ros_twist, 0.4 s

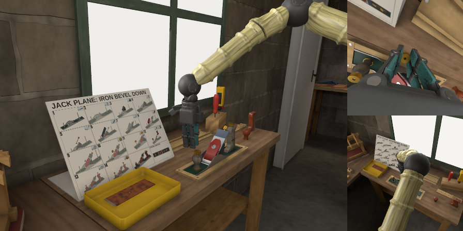R 865 -299 65, -6 -7 -100, -31 -95 9, 19. Base. Camera 773 658 426, 16 -95 -26, -98 -18 3

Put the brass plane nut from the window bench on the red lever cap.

twist: {linear: {x: -0.085, y: 0.092, z: 0.079}, angular: {x: -0.66, y: 0.55, z: 0.49}}
gripper: {position: 0.009}
cmd_vel: {linear: {x: 0.000, y: 0.000}, angular: {z: 0.000}}
